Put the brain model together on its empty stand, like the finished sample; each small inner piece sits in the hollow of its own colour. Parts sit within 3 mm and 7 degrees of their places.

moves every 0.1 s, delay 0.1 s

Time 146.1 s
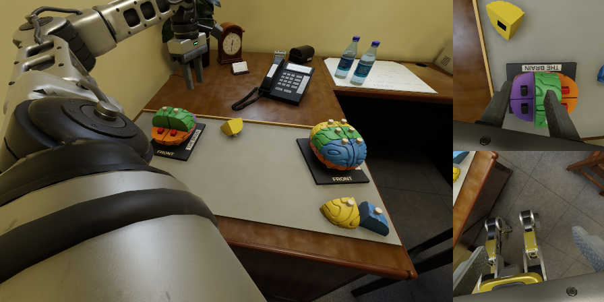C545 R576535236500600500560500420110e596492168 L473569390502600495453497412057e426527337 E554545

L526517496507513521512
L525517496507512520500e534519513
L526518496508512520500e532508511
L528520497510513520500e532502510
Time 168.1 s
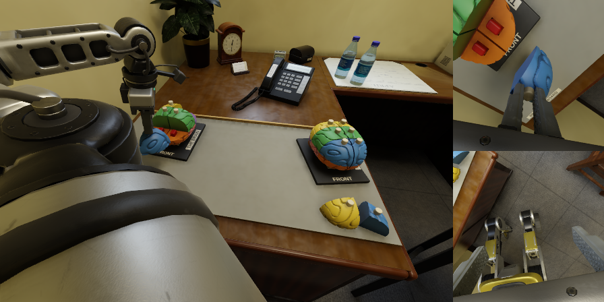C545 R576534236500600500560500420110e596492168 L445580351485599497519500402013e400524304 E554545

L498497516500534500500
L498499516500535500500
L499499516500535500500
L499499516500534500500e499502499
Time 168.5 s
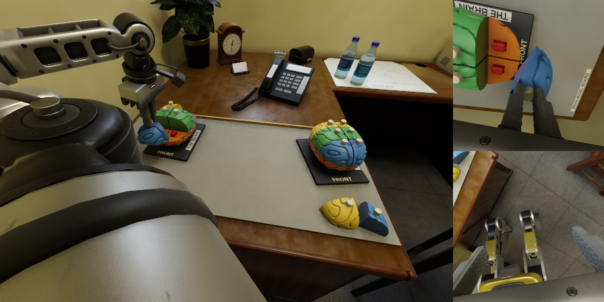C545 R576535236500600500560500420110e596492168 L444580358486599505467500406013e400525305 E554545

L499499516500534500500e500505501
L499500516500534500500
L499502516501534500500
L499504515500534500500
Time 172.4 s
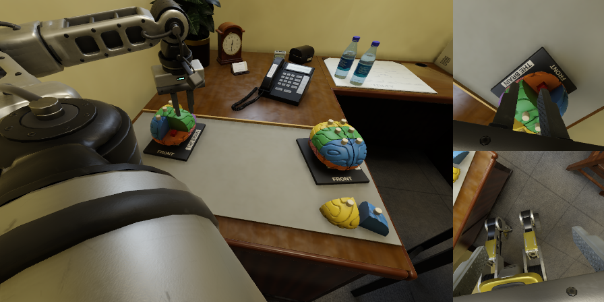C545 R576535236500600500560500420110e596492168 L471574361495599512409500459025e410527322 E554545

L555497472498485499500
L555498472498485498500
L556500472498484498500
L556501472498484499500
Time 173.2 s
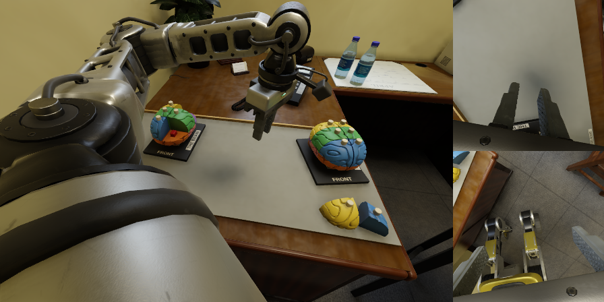C545 R576535236500600500560500420110e596492168 L521573337494600505438500422025e455532349 E554545

L556505472499485498500
L556505472499485498500
L556507473499485497500
L556511473500485497500
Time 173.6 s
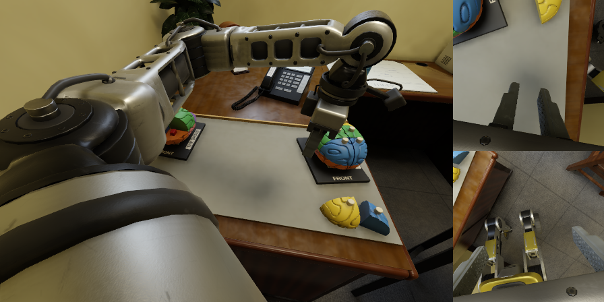C545 R576534236500600500560500420110e596492168 L546574325495600502457499410025e482532349 E554545

L555512473500485498500
L554515474499485497500
L552518476500486497500
L544521480500488498500
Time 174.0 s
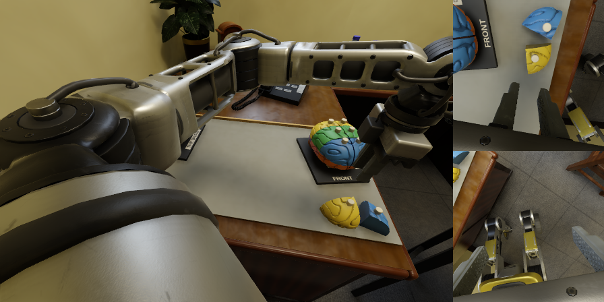C545 R576534236500600500560500420110e596492168 L570580314498600500479500402025e505535340 E554545

L534523485500491498500
L520521492500494498500
L509516497
L503509500
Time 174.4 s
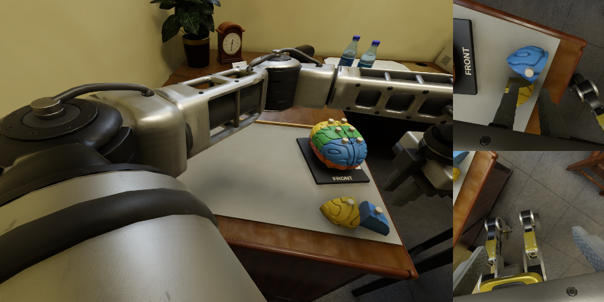C545 R576534236500600500560500420110e596492168 L585589307499600500493500400025e518538331 E554545

hold
L500501501
hold
hold
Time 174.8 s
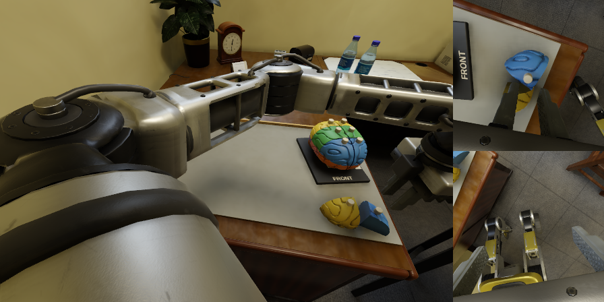C545 R576534236500600500560500420110e596492168 L586591306500600500493500400025e518540330 E554545

hold
L500509500
L500518500
L500523500
L500522500
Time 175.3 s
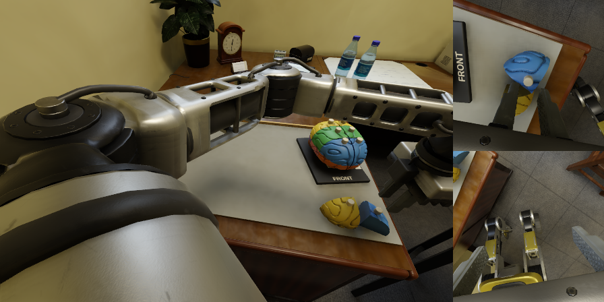C545 R576534236500600500560500420110e596492168 L586595307500600500493500400025e518541330 E554545

L500518500
L500513500
L500507500
hold
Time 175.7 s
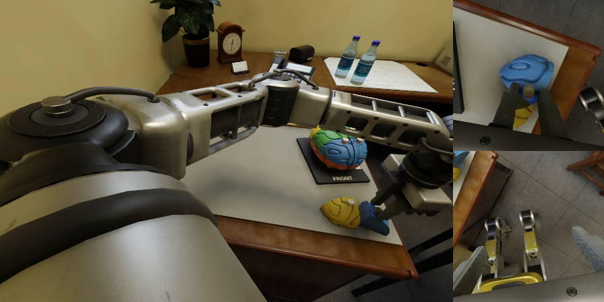C545 R576534236500600500560500420110e596492168 L586603307500600500493500400025e518545329 E554545

hold
L500500500500500500474
hold
hold
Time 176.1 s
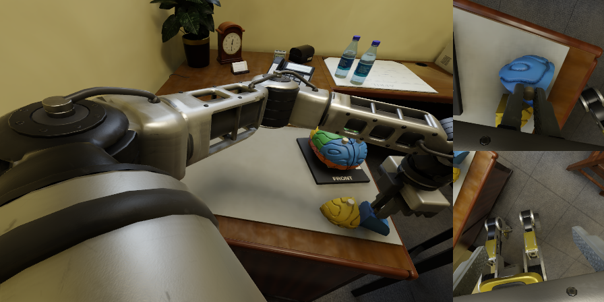C545 R576534236500600500560500420110e596492168 L586604307500600500493500400014e518545329 E554545

hold
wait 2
L499487501
L497473502500501500500
L488460506500504500500
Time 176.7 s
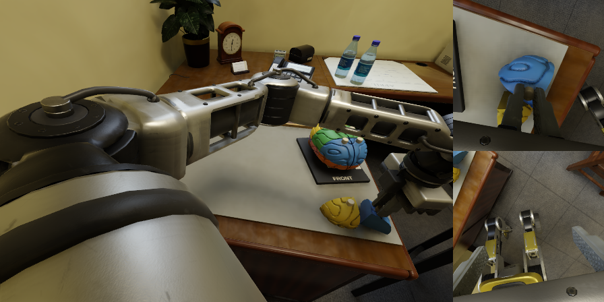C545 R576534236500600500560500420110e596492168 L586600307500600500493500400013e517545330 E554545

L477454511500507500500
L466456518500510500500
L458464522500512501500
L452472524500514501500
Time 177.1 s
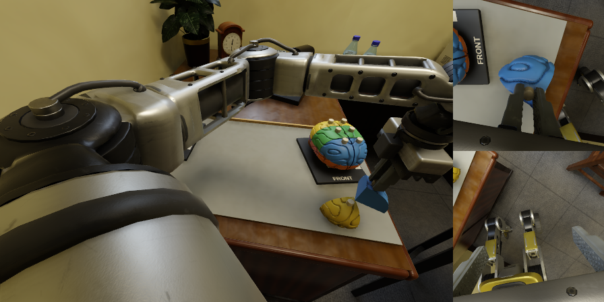C545 R576534236500600500560500420110e596492168 L574582312501600500481500402013e509536338 E554545

L449478525500515501500
L447483527500516501500
L446486527500516501500
L445489527500516501500
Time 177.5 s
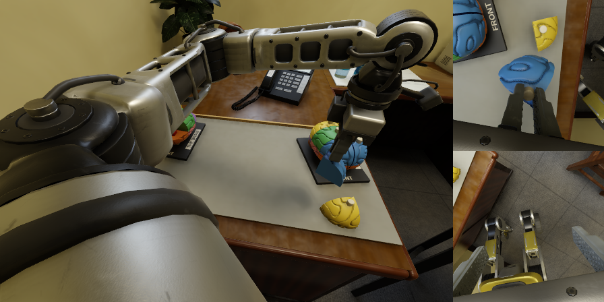C545 R576534236500600500560500420110e596492168 L552573323500600500459501409013e489532348 E554545

L445491528499516500500
L445494528499516500500
L445496528500516501500
L445497528500516501500
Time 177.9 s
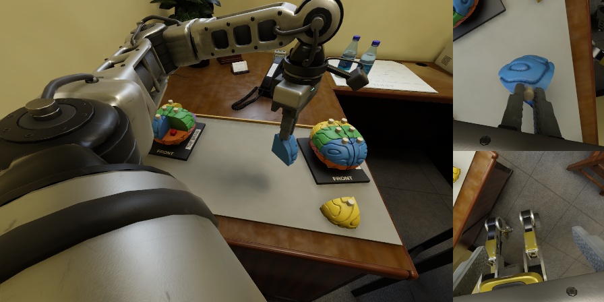C545 R576534236500600500560500420110e596492168 L527569335501600500439500421013e462531350 E554545

L445499528500516501500
L445501527500516501500
L445501528500516500500
L445503528500516500500
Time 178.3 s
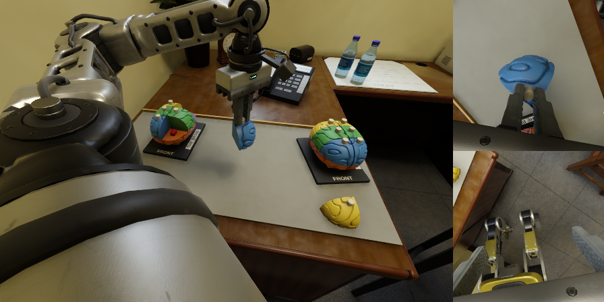C545 R576534236500600500560500420110e596492168 L503569346500600500421500438013e436530343 E554545

L446505527501516501500
L446507527501516501500
L447508527500516500500e468495470
L448511527500516500500e475496473
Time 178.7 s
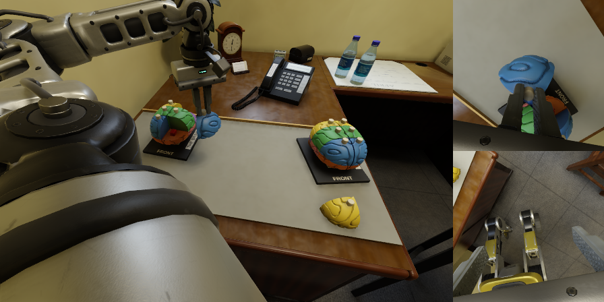C545 R576534236500600500560500420110e596492168 L479571358500600500409500459013e416526329 E554545

L450514526500516501500e479498476
L457517521500513501500
L467518517501510500500
L479516511501507500500
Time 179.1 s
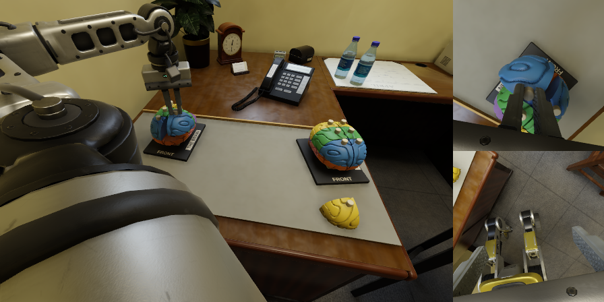C545 R576535236500600500560500420110e596492168 L458579368500600499402500479013e407526318 E554545

L490513505
L497507502500501501500
L499502500
hold
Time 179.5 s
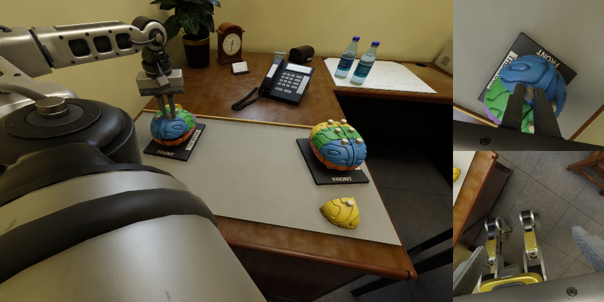C545 R576535236500600500560500420110e596492168 L454584370500600500401499484013e406525316 E554545

hold
L500500501
L499500503
L498501504
L497501504
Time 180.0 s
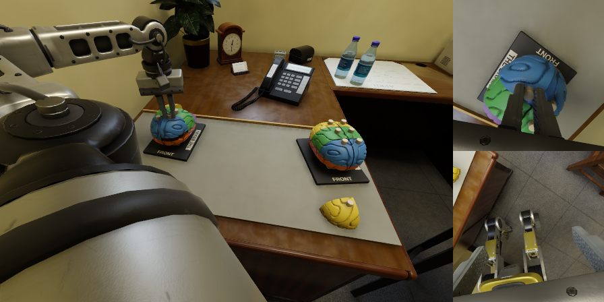C545 R576535236500600500560500420110e596492168 L453584371499600500401499484013e406525317 E554545

L498502503
L499503502
L500504501
L500505500
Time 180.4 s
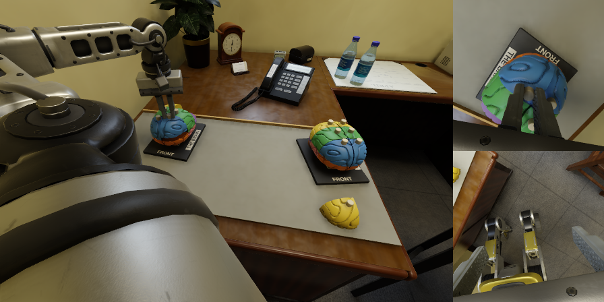C545 R576535236500600500560500420110e596492168 L453585372500600500401499484013e406525317 E554545

L500505500
L500505500
L500505500
L500504500
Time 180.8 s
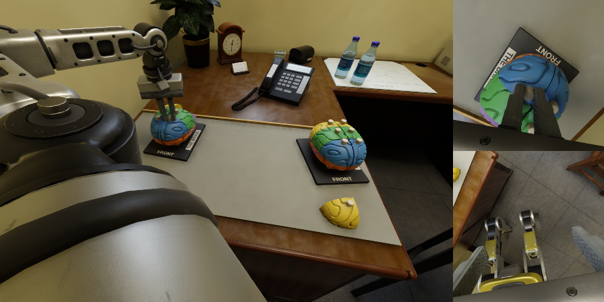C545 R576535236500600500560500420110e596492168 L453587372499600500401499484013e406525317 E554545

L500503500
hold
hold
L500501500500499500510
L500501500500499500509
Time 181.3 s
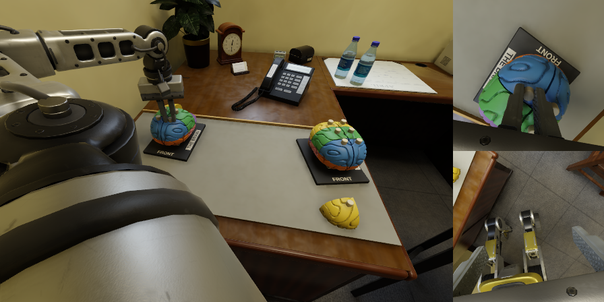C545 R576535236500600500560500420110e596492168 L453588372500600500401499483013e406525317 E554545

hold
hold
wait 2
L502488498500501499500
L507476496
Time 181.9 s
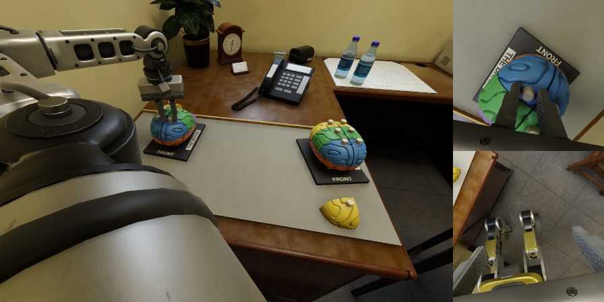C545 R576535236500600500560500420110e596492168 L453588372500600500401499483022e406525317 E554545

L524473488500503500500e504504506
L541477479500505500500e510507514
L550482473500506500500
L554487471500506500503
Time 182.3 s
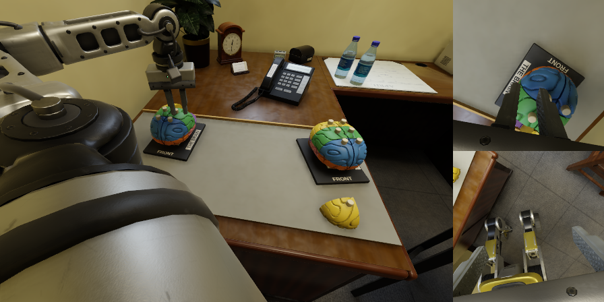C545 R576535236500600500560500420110e596492168 L466577365500600500401500488022e408526320 E554545

L555492470500507500500
L555495470499507500500
L555497470499506500500
L556498471500506500500
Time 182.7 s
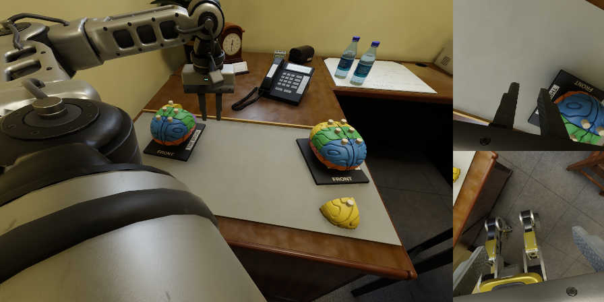C545 R576535236500600500560500420110e596492168 L490573353500600500400500498025e419528332 E554545

L556499471500507499500
L556501470499507499500
Re500501500 L556503470500507500500e559505521
L555504470500507500500
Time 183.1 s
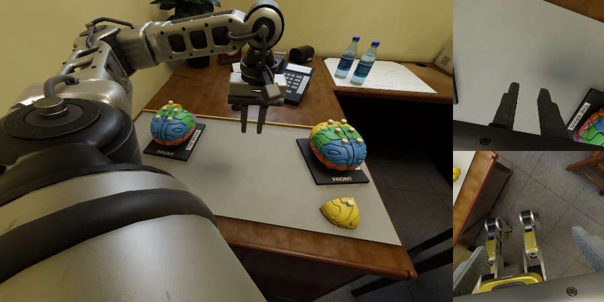C545 R576535236500600500560500420110e596492168 L515573340500600500400500509025e441531345 E554545

L555505470500507499500
L555507470500507499500
L555509471500507500500
L555512471500506500500
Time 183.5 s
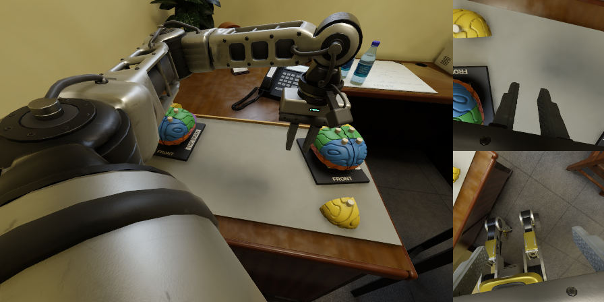C545 R576534236500600500560500420110e596492168 L540576327500600500402499519025e469533350 E554545

L554516471499506499500
L551519473500506499500
L543522478500506499500
L533524483500504499500
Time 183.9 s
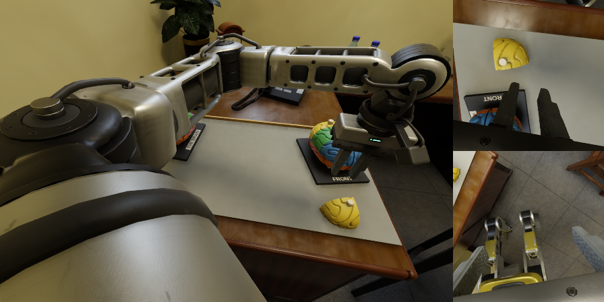C545 R576535236500600500560500420110e596492168 L563583315499600500404499528025e495537345 E554545

L519523491500502499500
L509518497
L502510500500501499500
hold
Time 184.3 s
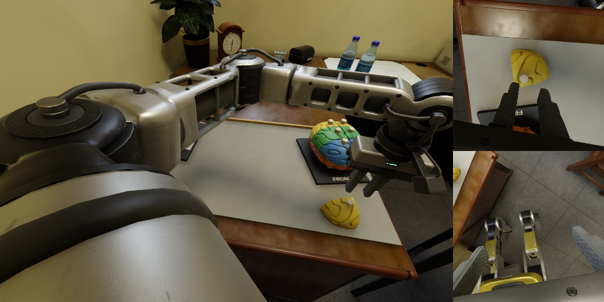C545 R576535236500600500560500420110e596492168 L571592312500600500405499531025e505541340 E554545

hold
L500500500
L501502500
L503509500
L504517500500499500500
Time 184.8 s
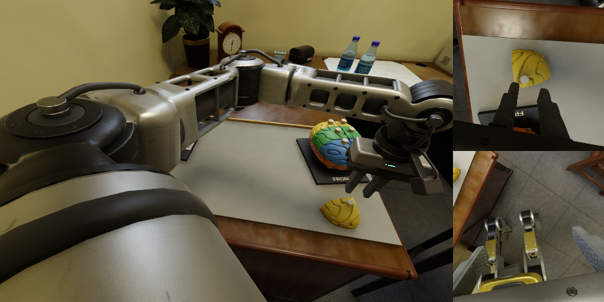C545 R576535236500600500560500420110e596492168 L571592312500600500405500531025e504541340 E554545

L504522500
L502522500
L501519500
L501513500
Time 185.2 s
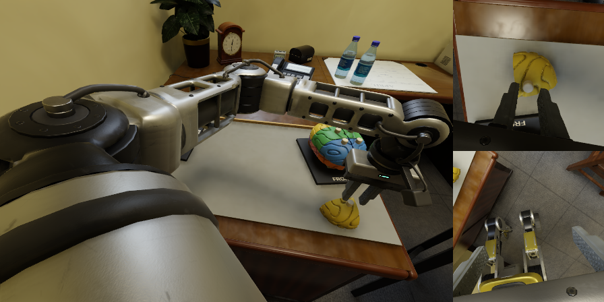C545 R576535236500600500560500420110e596492168 L572601312500600500405500531025e505545339 E554545

L500507500
hold
hold
L500499500500500500474
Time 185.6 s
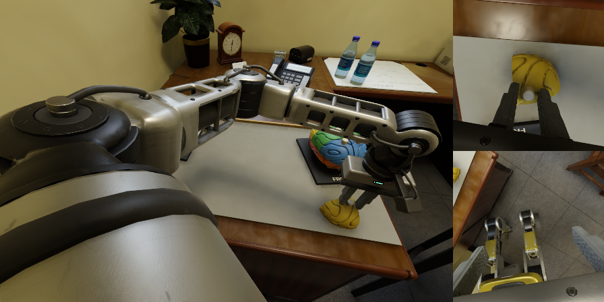C545 R576535236500600500560500420110e596492168 L572604312500600500405500530025e505547338 E554545

hold
hold
L500500500
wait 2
L499488500500499500500
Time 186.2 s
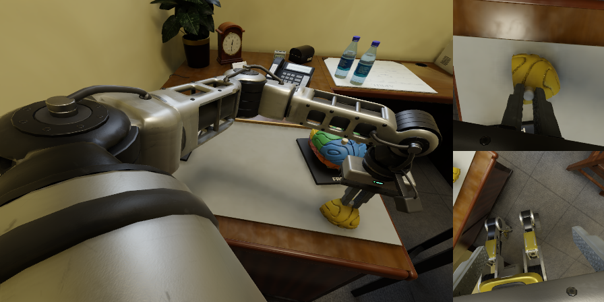C545 R576535236500600500560500420110e596492168 L572604312500600500405500530013e505547338 E554545

L497474502500497500500
L488462510500491500500
L478456518500484500500
L469458524499478500500
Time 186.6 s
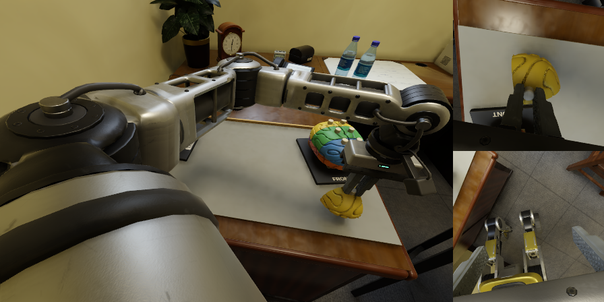C545 R576535236500600500560500420110e596492168 L568592315501600500402500521013e503542341 E554545

L463464528499473501500
L459468531500470501500
L458471532500469501500e456484513
L457475533500468500500
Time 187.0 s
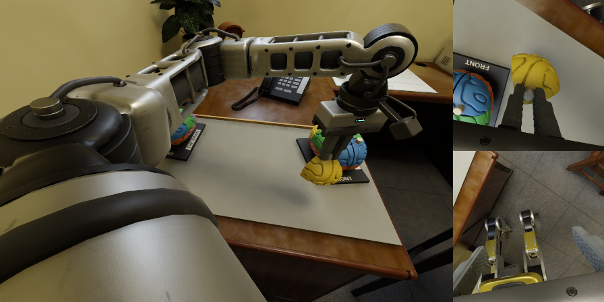C545 R576535236500600500560500420110e596492168 L552576327501600500402501480013e487535348 E554545

L456478534500468500500
L456483534499468501500
L457488533499468501500
L457493533500468500500
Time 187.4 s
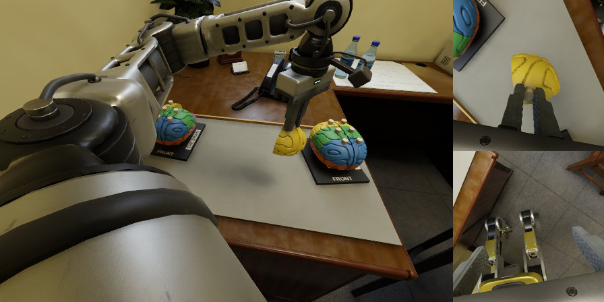C545 R576534236500600500560500420110e596492168 L532568341500600500423500436013e465531350 E554545

L456497534501468501500
L456499534500468501500
L457499534500469500500
L457499533500469500500
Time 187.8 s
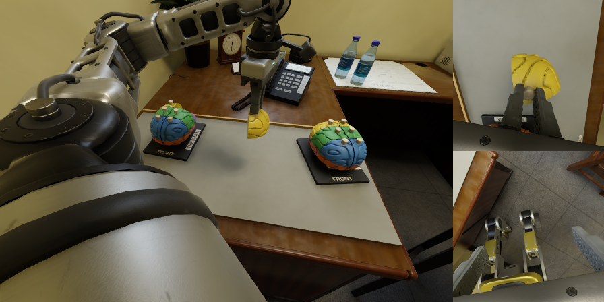C545 R576535236500600500560500420110e596492168 L513566356500600500463500407013e446530347 E554545

L456500533500468501500
L456500534500468501500
L457500534501468500500
L457500533501468500500
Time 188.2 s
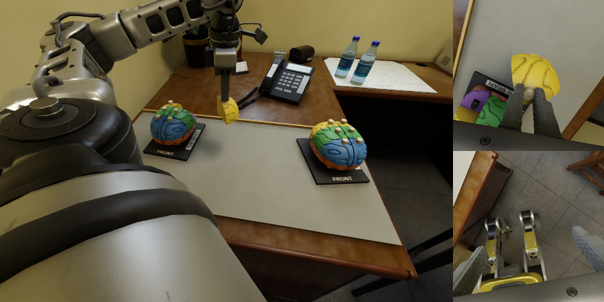C545 R576534236500600500560500420110e596492168 L493566370500600500511500401013e431529341 E554545

L457500533500469500500
L457500534500469500500
L457502533500469501500
L461510530501471501500
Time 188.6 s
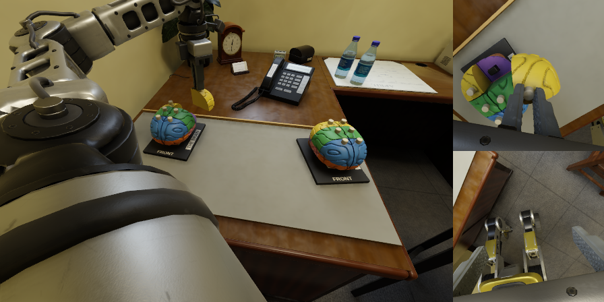C545 R576534236500600500560500420110e596492168 L474566384500600499556499417013e424528336 E554545

L467521526501475500500
L476529518500483500500
L486532511500490500500
L494527505501495501500
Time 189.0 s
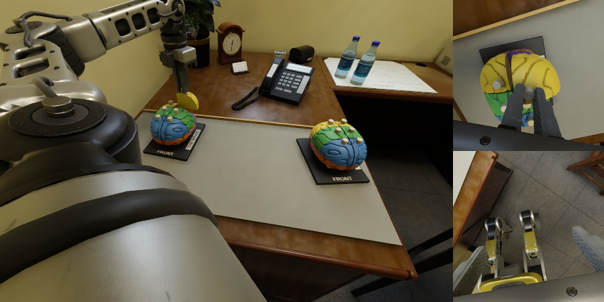C545 R576534236500600500560500420110e596492168 L460576394500600499580500440013e422528334 E554545

L498518502
L500509500500500500500
hold
hold
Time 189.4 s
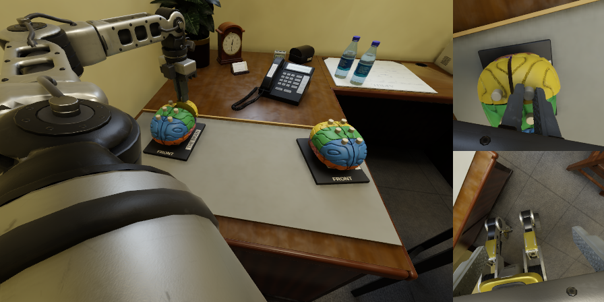C545 R576534236500600500560500420110e596492168 L459583395499600500582500443013e421528334 E554545

hold
L499500499
L497500498
L496500498
L496501498
L497502498
